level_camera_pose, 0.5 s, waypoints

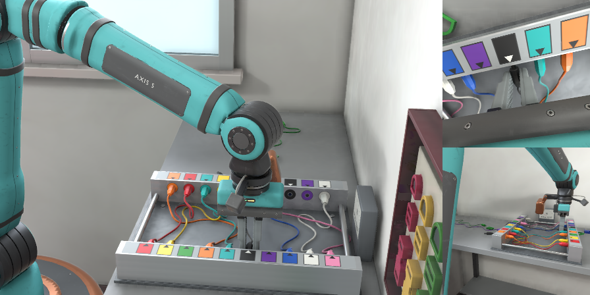R 54 601 901, 0 100 0, -99 0 11, 12. Camera 651, 0 41 91, 100 0 0
R513650475500600500401500511012

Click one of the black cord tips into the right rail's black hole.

R513650472500600500401500511000
